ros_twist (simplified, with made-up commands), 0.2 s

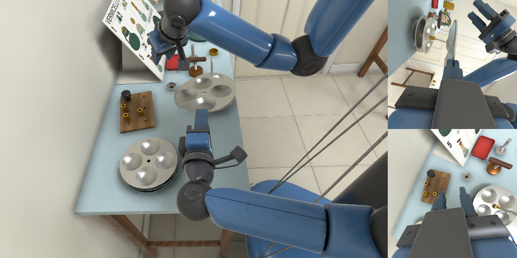R 537 -315 1038, 37 -44 -82, -81 -59 -5, 33. L 423 -111 1000, -6 -100 -4, 7 -5 100, 3. Base. Camera 414 275 1442, 5 -61 -79, -100 0 -6

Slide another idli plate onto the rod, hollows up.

right_twist: {linear: {x: 0.213, y: -0.049, z: 0.071}, angular: {x: -0.01, y: -0.05, z: 0.19}}
right_gripper: {position: 0.033}
left_twist: {linear: {x: 0.012, y: -0.188, z: 0.127}, angular: {x: -0.36, y: 0.00, z: 0.34}}
left_gripper: {position: 0.000}
cmd_vel: {linear: {x: 0.000, y: 0.000}, angular: {z: 0.00}}
